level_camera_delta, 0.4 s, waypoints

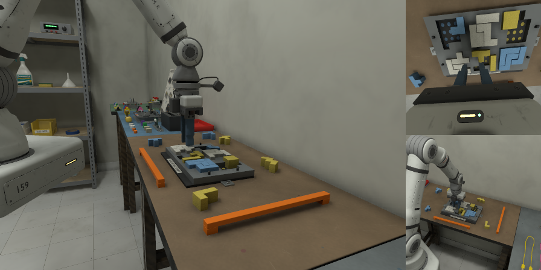R -39 156 627, 1 100 0, 37 0 -93, 28. Camera 221, 0 22 98, 100 -2 0

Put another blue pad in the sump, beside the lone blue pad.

R406493621499498500516
